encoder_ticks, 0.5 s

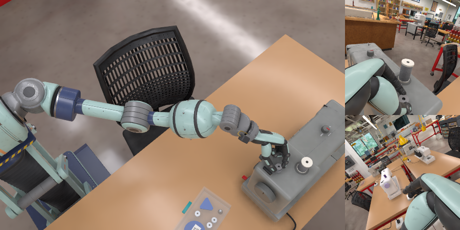R joints 139 41 -61 125 -86 93 -33, 333 -41 662, 40 78 -48, 87 -48 -7, 96, tips 15 -12 123, 21 106 124, 4 106 125, -13 107 122. L joints 69 39 6 40 18 -58 46, 733 671 309, 65 -25 -72, -38 -93 -2, 6, tips 16 -31 125, 16 -61 125, 7 -45 65, -10 -43 57. Torso joints 404. Camera 818 272 1265, -41 25 -88, 65 76 -8
3624,2511,1354,3467,1067,3103,1672,96,15,-12,123,21,106,124,4,106,125,-13,107,122,2830,2490,2121,2507,2248,1389,2577,6,16,-31,125,16,-61,125,7,-45,65,-10,-43,57,404

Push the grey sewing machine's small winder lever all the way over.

3624,2511,1353,3466,1067,3103,1672,96,15,-12,123,21,106,124,4,106,125,-13,107,122,2819,2489,2124,2512,2250,1393,2578,7,16,-31,124,16,-61,125,7,-45,65,-10,-43,57,404
